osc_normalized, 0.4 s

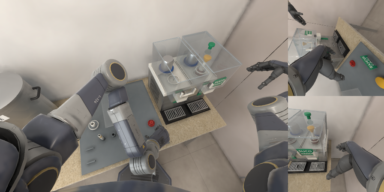R 561 -498 355, -4 50 -87, 100 8 0, 96, tips 15 -12 123, 21 106 124, 4 106 125, -13 107 122, -28 104 102. L 288 -38 186, 53 28 -80, -44 90 2, 59, tips 15 4 124, 15 -97 125, 7 -43 74, -10 -40 66, -21 -39 60. Base. Head 6 57. Camera 104 4 820, 54 5 -84, 10 -100 0

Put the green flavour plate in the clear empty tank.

[0.000, 0.000, 0.000, 0.000, 0.000, 0.000, -1.00, 0.000, 0.000, 0.000, 0.000, 0.000, 0.000, 0.000, 0.000, 0.000, 0.000, 0.000, 0.000, 0.000, 0.000, 0.000, -0.144, 0.096, -0.467, 0.063, -0.204, -0.042, -0.22, 0.000, 0.000, 0.000, 0.000, 0.000, 0.000, 0.000, 0.000, 0.000, 0.000, 0.000, 0.000, 0.000, 0.000, 0.000, 0.000, 0.000, 0.000, 0.000, 0.000]
